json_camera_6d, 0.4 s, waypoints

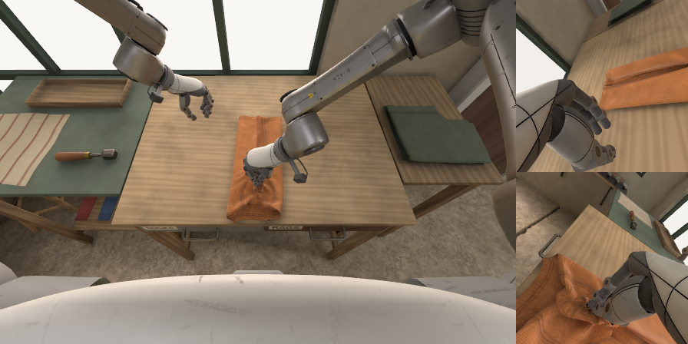R 2 25 667, 0 51 86, -99 -12 8, 0, tips 19 50 134, 28 54 136, 7 51 135, -12 51 131. L -189 -186 713, -2 52 85, -86 43 -28, 24, tips 15 -30 134, 25 -71 135, 6 -71 136, -12 -71 131. Base. Head 0 59. Camera 1445, 0 -51 -86
{"right": {"position": [0.002, 0.025, 0.667], "rotation": [-0.142, 0.852, -0.504, -0.990, -0.121, 0.076], "gripper": 0.000, "thumb": [0.019, 0.050, 0.134], "index": [0.028, 0.054, 0.136], "middle": [0.007, 0.051, 0.135], "ring": [-0.012, 0.051, 0.131]}, "left": {"position": [-0.189, -0.186, 0.713], "rotation": [0.515, 0.738, -0.436, -0.857, 0.431, -0.283], "gripper": 0.024, "thumb": [0.015, -0.030, 0.134], "index": [0.025, -0.071, 0.135], "middle": [0.006, -0.071, 0.136], "ring": [-0.012, -0.071, 0.131]}, "base": [0.000, 0.000, 0.000], "head": [0.001, 1.028]}

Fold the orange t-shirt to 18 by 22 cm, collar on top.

{"right": {"position": [0.006, 0.022, 0.673], "rotation": [-0.159, 0.848, -0.506, -0.987, -0.139, 0.078], "gripper": 0.000, "thumb": [0.022, 0.076, 0.121], "index": [0.020, 0.036, 0.128], "middle": [0.005, 0.043, 0.131], "ring": [-0.012, 0.051, 0.131]}, "left": {"position": [-0.121, -0.167, 0.723], "rotation": [0.314, 0.818, -0.481, -0.945, 0.222, -0.238], "gripper": 0.025, "thumb": [0.015, -0.030, 0.134], "index": [0.025, -0.071, 0.135], "middle": [0.006, -0.071, 0.136], "ring": [-0.012, -0.071, 0.131]}, "base": [0.000, 0.000, 0.000], "head": [0.001, 1.028]}
